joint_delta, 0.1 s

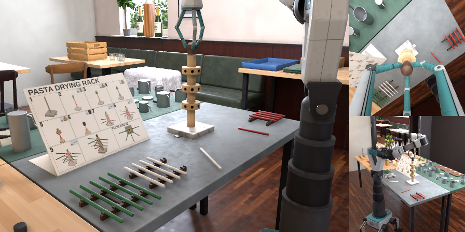R joints 134 54 -124 104 -67 87 48, 468 -240 370, 0 0 -100, -100 10 0, 31, tips 0 -22 199, 18 10 199, -20 13 199. Torso joints 369. Base. Camera 172 1029 470, 27 -92 -29, -96 -28 -1

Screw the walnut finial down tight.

R507495491500506496864485t500516495i477490492m519486493 B500500500
